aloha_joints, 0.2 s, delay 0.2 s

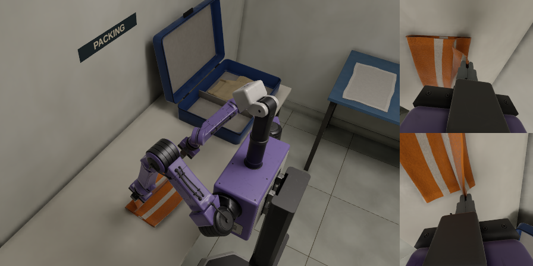R joints 86 59 73 128 -109 -78 18, 461 -171 145, 43 5 -90, 90 -10 43, 3. L joints 135 -3 11 116 -9 7 97, 508 134 139, 40 -18 -90, 90 -9 42, 4. Torso joints 832. Base. Camera -163 884 1535, 32 -64 -70, -87 -49 5
[2.358, -0.054, 0.195, 2.030, -0.165, 0.128, 1.696, 0.05, 1.498, 1.023, 1.268, 2.241, -1.899, -1.357, 0.312, 0.03, 0.832, 0.000, 0.000, 0.000]

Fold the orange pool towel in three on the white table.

[2.289, -0.012, 0.206, 2.126, -0.067, 0.393, 1.409, 0.03, 1.419, 1.028, 1.208, 2.311, -2.135, -1.369, 0.456, 0.03, 0.833, 0.000, 0.000, 0.000]
